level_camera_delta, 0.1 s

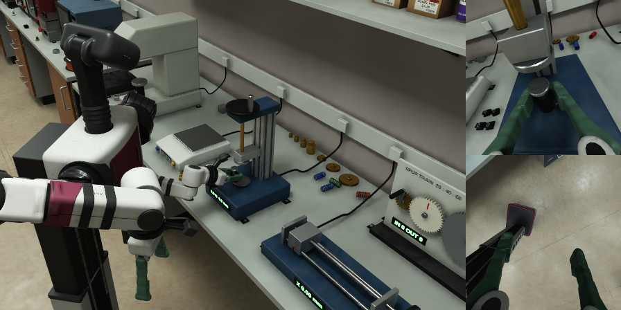R -161 692 633, 0 100 0, -18 0 -98, 100. L 9 972 1372, 68 41 60, 66 0 -75, 31. Camera 1099, 0 54 84, 100 0 0

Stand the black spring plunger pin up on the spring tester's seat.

R501500500500500500500 L518503516500500500469
